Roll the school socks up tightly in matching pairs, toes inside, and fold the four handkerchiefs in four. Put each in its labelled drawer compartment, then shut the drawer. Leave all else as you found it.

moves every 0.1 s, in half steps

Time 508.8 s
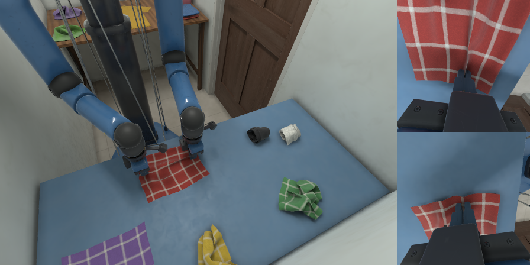C553 R453670331500600500461500592013e391609381 L498673350500600501461500592002e478611427

R501500496500504500530
R502500494
R502500494500504500512
hold
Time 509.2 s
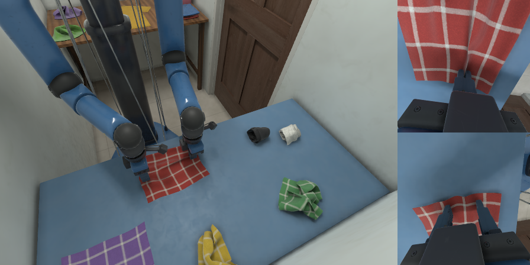C553 R453670330500600500463500593050e391609380 L498673350500600501461500592002e478611427

R501502498500502500503
R501504498500502500500
R501506498
hold
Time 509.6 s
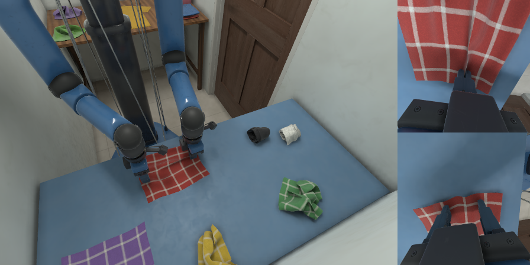C553 R453671330500600500465500594057e391609380 L498673350500600501461500592002e478611427

hold
hold
L500500500
R502498501 L500494500
R502496501 L498482499
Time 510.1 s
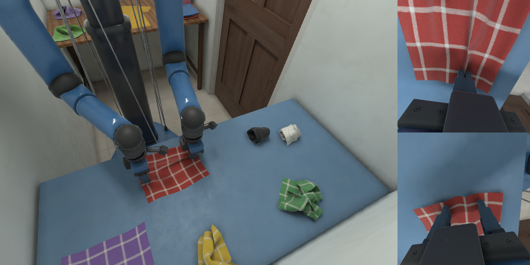C553 R453671330500600500465500594057e391609380 L498672350500600501461499592002e478611427

R501496503 L498472499
R501494503 L496468501
R501494503 L496466499
R501496503 L498468499
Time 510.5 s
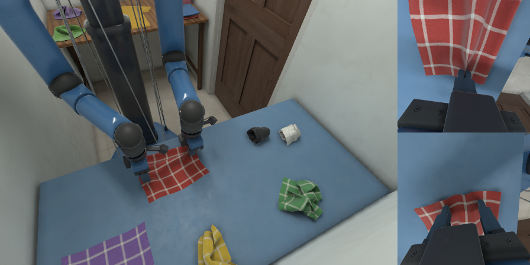C553 R454670330500600500465500594057e391609380 L497664349500600501461499592002e478611427

R501496503 L498472499
L499478497
R500498500 L498484499
R500498500
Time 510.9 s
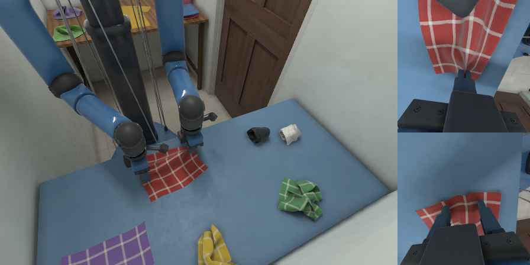C553 R454669330500600500465500594057e391609380 L497660349500600501461499592002e478611426

L500498500
hold
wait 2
R500498500500500500488
R501498503500500500477
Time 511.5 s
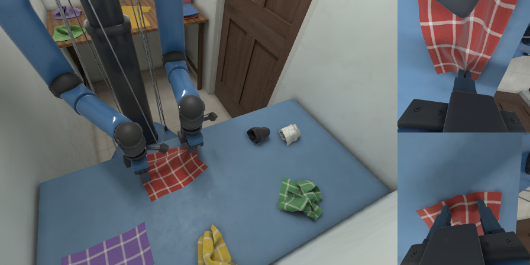C553 R454669330500600500465500594057e391609380 L497660349500600501461499592002e478611426

R501498503
R501498504500500500470
R498500506
R498502506
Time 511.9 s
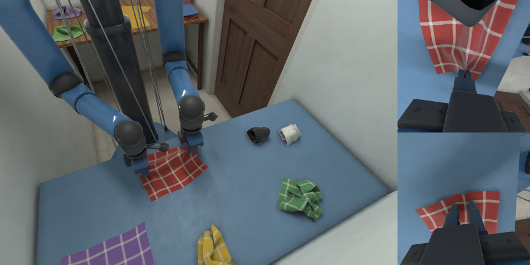C553 R454669331500600500465500594023e391609381 L497660349500600501461499592002e478611426

hold
hold
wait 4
R497500501
hold
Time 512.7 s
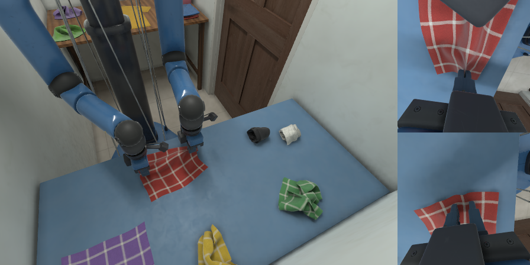C553 R453669332500600500465500594023e391609381 L497660349500600501461499592002e478611426

hold
hold
R500502500
R502506501
R502508501
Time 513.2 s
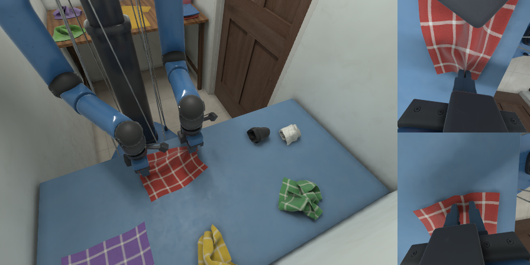C553 R454670332500600500465500594023e391609381 L497660349500600501461499592002e478611426

R500508500
R500508500
R501506498
R500504500
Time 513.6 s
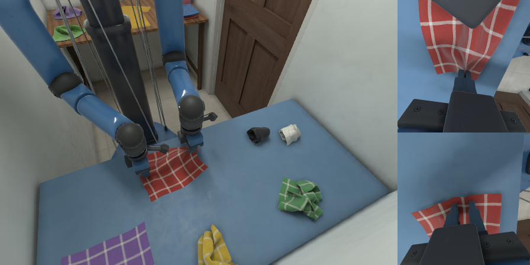C553 R454671331500600500465500594023e391609381 L497660349500600501461499592002e478611426

hold
R500500500
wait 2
R500502500
hold
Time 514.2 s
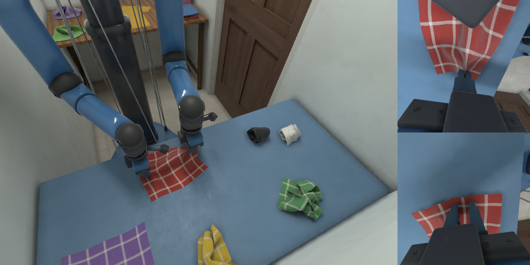C553 R454672331500600500465500594023e391609381 L497660349500600501461499592002e478611426

R500502500
R500502500
R499502502
R499502502
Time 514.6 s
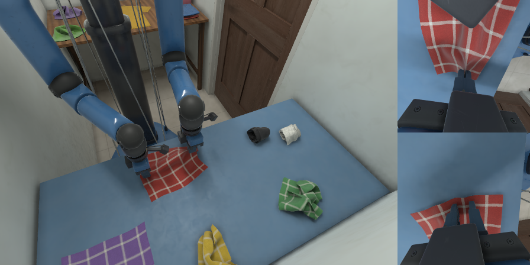C553 R454672332500600500465500594023e391609381 L497660349500600501461499592002e478611426

hold
R500500500
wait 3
R500502500
hold
R500504500
R500506500
hold
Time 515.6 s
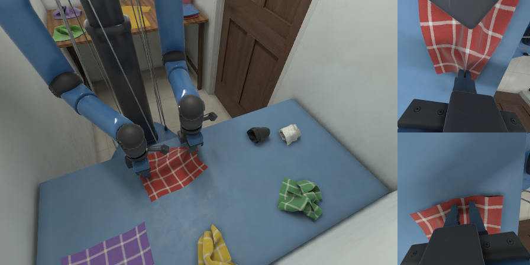C553 R454673332500600500465500594023e391609381 L497660349500600501461499592002e478611426

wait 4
R500504500500500500495
hold
R500506500501500498493
hold
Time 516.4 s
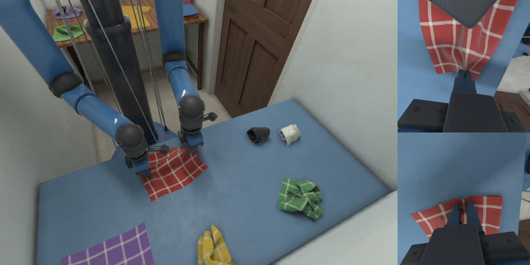C553 R454673332500600500465500594016e391609381 L497660349500600501461499592002e478611426

R500506500500500500497
hold
R499506502500500500497
hold
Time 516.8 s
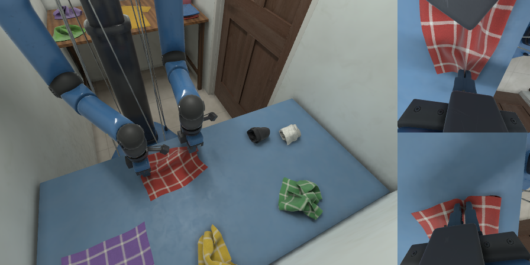C553 R454673332500600500465500594011e391609381 L497660349500600501461499592002e478611426

R497506501502500501489
hold
hold
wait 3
R500492500
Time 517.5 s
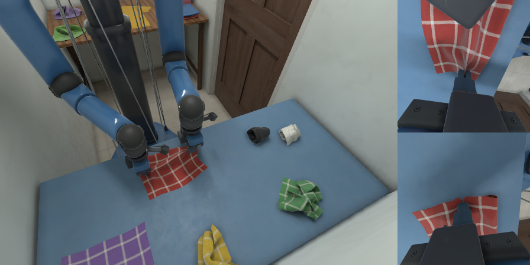C553 R454673332500600500465500594000e391609381 L497660349500600501461499592002e478611426

R500484500500500500510
R500478500
R499478502500500500526
R503480503
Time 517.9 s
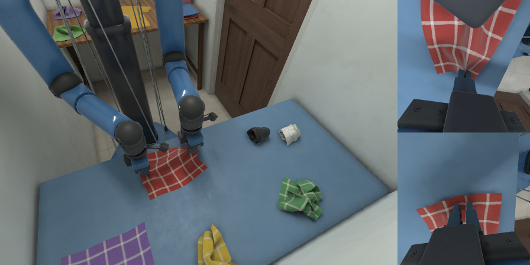C553 R454668332500600500465500594021e391609381 L497660349500600501461499592002e478611426

R505484504500500500517
R507490505
R509494505500500500506
R507496505
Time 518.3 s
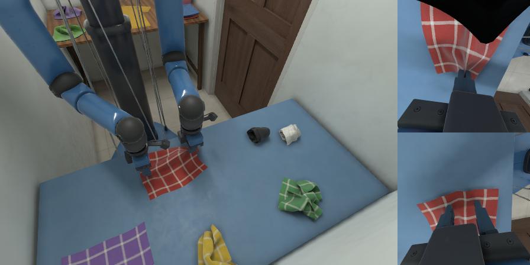C553 R455666333500600500465500594044e392609381 L497660349500600501461499592002e478611426

R505498504
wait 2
R500500500
hold
R502500501500500500503
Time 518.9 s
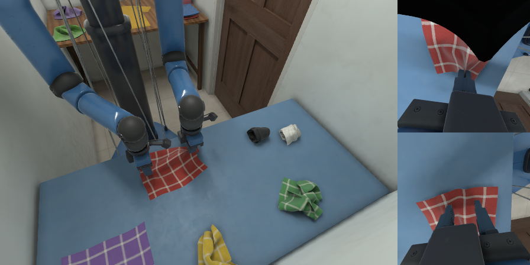C553 R456666333500600500465500594044e392609381 L497660349500600501461499592002e478611426

R506500502
R511500504500500500508
R516500508
R518502509
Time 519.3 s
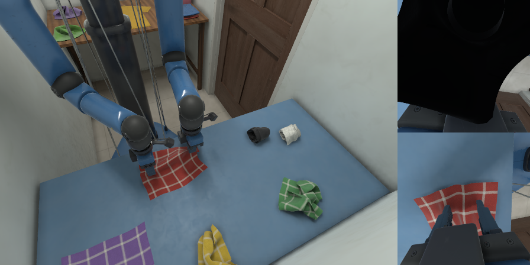C553 R459666334500600500465500594052e393608380 L497660349500600501461499592002e478611426

R512506507
R508512503
R504518501
R502520501500500500503
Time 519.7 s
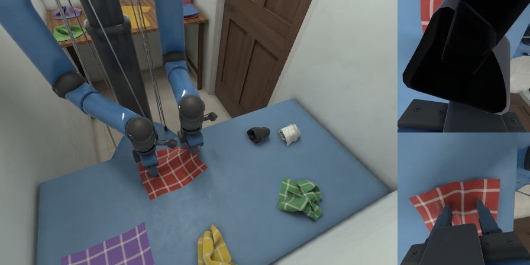C553 R460669335500600500465500594052e395608380 L497660349500600501461499592002e478611426

R500518500
R500514500
R500508500
hold
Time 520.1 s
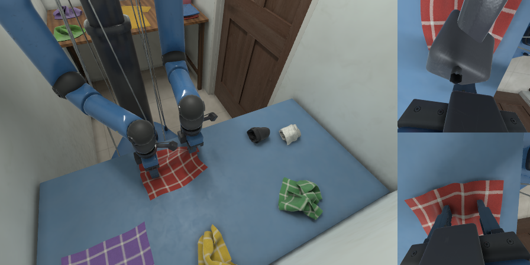C553 R461672335500600500465500594055e395608380 L497660349500600501461499592002e478611426

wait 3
R500502500
hold
R500504500500500500497
R499504502500500500509
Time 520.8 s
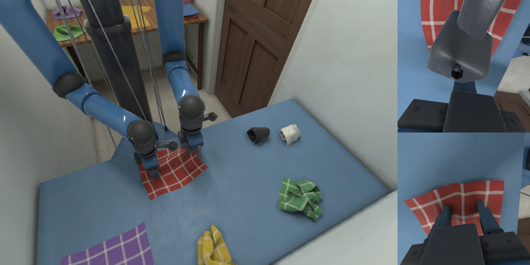C553 R461672335500600500465500594055e395608380 L497660349500600501461499592002e478611426

R499504502
R500504500
R500506500
hold
hold
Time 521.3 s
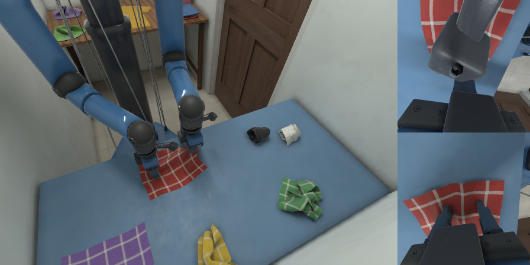C553 R461673335500600501465499594054e395608380 L497660349500600501461499592002e478611426

R500504500 L500500500
R500504500500500500490
R500504500498500499490
R498504499498502499490
hold
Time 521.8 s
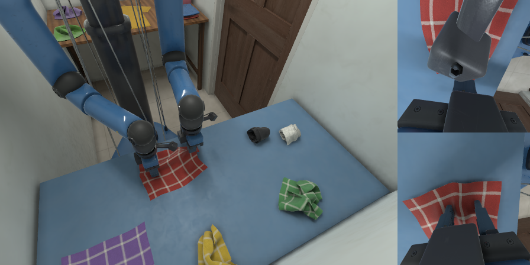C553 R461673335500600500465500594044e395608380 L497660349500600501461499592002e478611426

R500506500500500500500
hold
R500506500498500499490
R500504500498500499490
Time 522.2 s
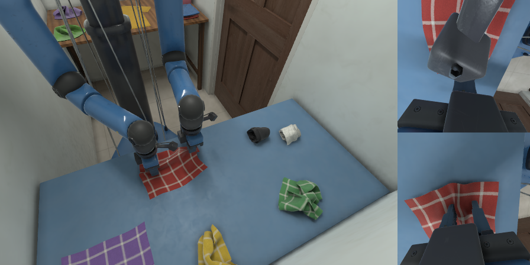C553 R461673335500600500465499594034e395608380 L497660349500600501461499592002e478611426

R498506499500500500504
hold
hold
hold
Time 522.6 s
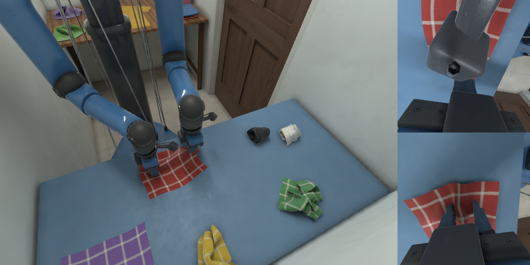C553 R461673335500600501465499594038e395608380 L497660349500600501461499592002e478611426

hold
hold
R498506499498500499490
R498506499498500499490
R498506499500500500490
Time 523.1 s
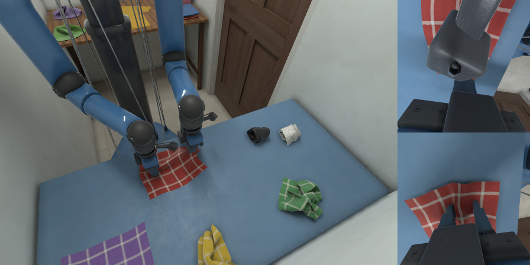C553 R461673335500600500465500594038e395608380 L497660349500600501461499592002e478611426

hold
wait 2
R500506500498500499490
R500506500498500499490
R498506499498500499490
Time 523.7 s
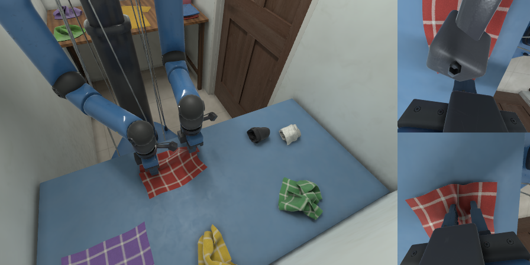C553 R461673335500600501465499594028e395608380 L497660349500600501461499592002e478611426

R498506499500500500497
R500506500500500500503
hold
R498506499498500499493
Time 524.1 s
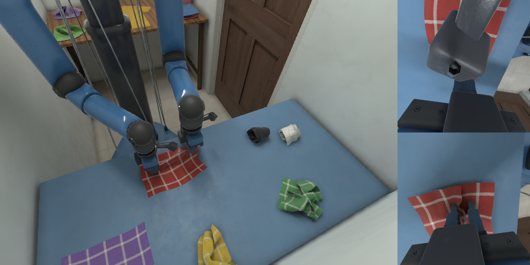C553 R461673335500600501465499594022e395608380 L497660349500600501461499592002e478611426

R498508499500500500490
R498508499499500502490
R498506499497500501490
R498506499498500499500
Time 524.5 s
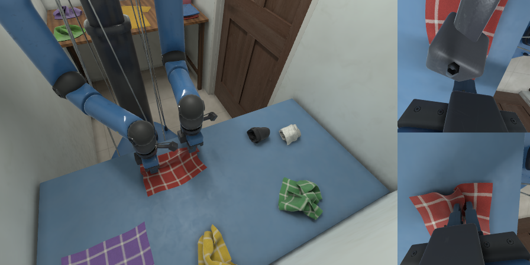C553 R461673335500600500465500594013e395608380 L497660349500600501461499592002e478611426

hold
R498508499500500500494
R498508499500500500494
R498506499500500500494
hold
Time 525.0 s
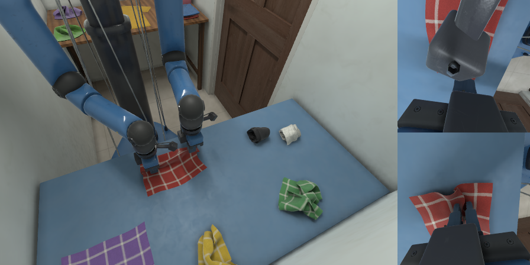C553 R461673335500600501465499594011e395608380 L497660349500600501461499592002e478611426

R498508499498500499495
hold
R498506499
hold
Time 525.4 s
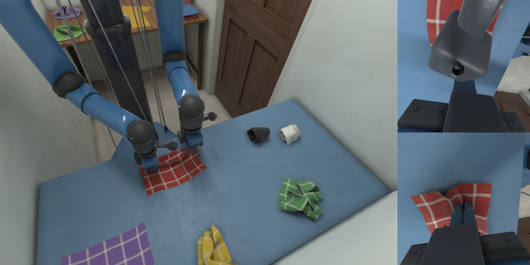C553 R461673335500600500465500594006e395608380 L497660349500600501461499592002e478611426

hold
R498508499
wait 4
R498506499
hold
hold
R498508499
hold
hold
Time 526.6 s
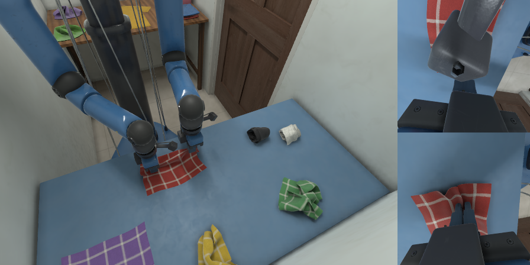C553 R461673335500600500465500594006e395608380 L497660349500600501461499592002e478611426

hold
R498506499
hold
hold
R498508499
hold
hold
hold
hold
R498506499
hold
hold
R498508499
hold
hold
hold
hold
R498506499
hold
hold
R498508499
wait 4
R498506499
hold
hold
R498508499
hold
hold
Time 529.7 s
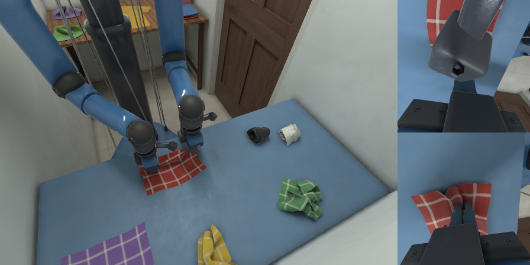C553 R461673335500600500465500594006e395608380 L497660349500600501461499592002e478611426

hold
R498496499 L503500499498502499500
R498482499497500501500 L504498499
R499464497494498498490 L506494502496502499500
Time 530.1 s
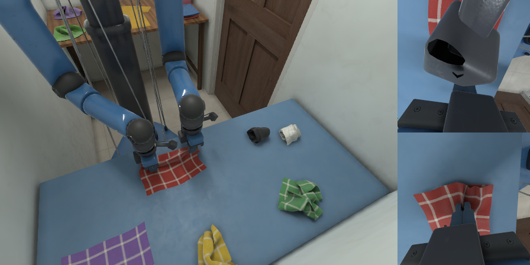C553 R460670335500600499465501594002e394608380 L498660349500600499462501592002e478611426

R499450497494498498500 L506488502494502498500
R497440497494498500500 L504482501492502497500
R493436495492496499500 L500476500491502497500
R490434492492496497500 L497464497491500495500
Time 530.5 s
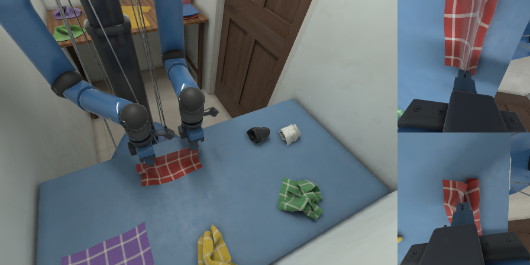C553 R459656334502600493463507592002e392609382 L498655349502600493463507593002e478611429

R488432487492498497500 L493450491491498495500
R481432481491498497500 L484438486491498497500
R475436476491498497500 L478434484491498497500
R469456474491498497500 L473450480493498495500
